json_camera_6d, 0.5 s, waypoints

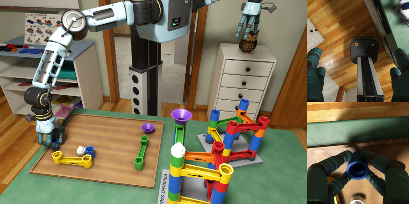R -414 168 869, -1 84 55, 22 -53 82, 12, tips 18 -16 131, 19 12 132, -19 16 131, -19 -14 131. L 433 -321 970, -1 83 55, -64 42 -65, 112, tips 19 66 131, 19 -66 131, -19 -66 131, -19 66 131. Base. Camera 661, 1 -83 -55
{"right": {"position": [-0.414, 0.168, 0.869], "rotation": [-0.975, -0.127, 0.180, 0.220, -0.534, 0.816], "gripper": 0.012, "thumb": [0.018, -0.016, 0.131], "index": [0.019, 0.012, 0.132], "middle": [-0.019, 0.016, 0.131], "ring": [-0.019, -0.014, 0.131]}, "left": {"position": [0.433, -0.321, 0.970], "rotation": [0.772, 0.357, -0.526, -0.635, 0.425, -0.645], "gripper": 0.112, "thumb": [0.019, 0.066, 0.131], "index": [0.019, -0.066, 0.131], "middle": [-0.019, -0.066, 0.131], "ring": [-0.019, 0.066, 0.131]}, "base": [0.000, 0.000, 0.000]}

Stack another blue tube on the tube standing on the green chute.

{"right": {"position": [-0.412, 0.157, 0.862], "rotation": [-0.975, -0.127, 0.180, 0.220, -0.534, 0.816], "gripper": 0.000, "thumb": [0.018, -0.003, 0.126], "index": [0.019, -0.006, 0.122], "middle": [-0.019, -0.004, 0.123], "ring": [-0.019, 0.005, 0.122]}, "left": {"position": [0.433, -0.322, 0.970], "rotation": [0.772, 0.358, -0.525, -0.635, 0.424, -0.646], "gripper": 0.112, "thumb": [0.019, 0.066, 0.131], "index": [0.019, -0.066, 0.131], "middle": [-0.019, -0.066, 0.131], "ring": [-0.019, 0.066, 0.131]}, "base": [0.000, 0.000, 0.000]}
